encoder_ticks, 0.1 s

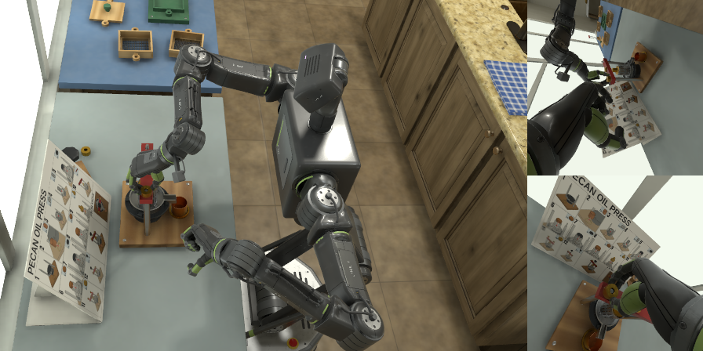R joints 104 5 -89 95 66 -93 92, 476 75 236, 1 -1 -100, 100 -6 1, 18, tips 7 29 123, 24 63 124, 6 62 124, -11 43 56, -22 42 51. L joints 98 98 -74 125 122 -62 -76, 373 317 292, 63 -1 -78, 0 100 -1, 33, tips 15 -14 109, 16 -81 110, 6 -43 74, -10 -40 66, -21 -39 60. Torso joints 448. Base. Camera 440 1003 1447, -18 -62 -77, -98 11 15
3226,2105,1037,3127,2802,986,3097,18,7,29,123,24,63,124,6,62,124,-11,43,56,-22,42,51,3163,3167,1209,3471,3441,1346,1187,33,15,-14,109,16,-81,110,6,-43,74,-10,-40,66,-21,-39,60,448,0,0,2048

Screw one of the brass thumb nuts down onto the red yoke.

3229,2084,1036,3105,2807,955,3137,3,25,57,112,21,50,119,5,50,119,-11,43,56,-21,41,51,3163,3167,1208,3470,3442,1346,1185,33,15,-14,109,15,-81,110,6,-43,74,-10,-40,66,-21,-39,59,448,0,0,2048
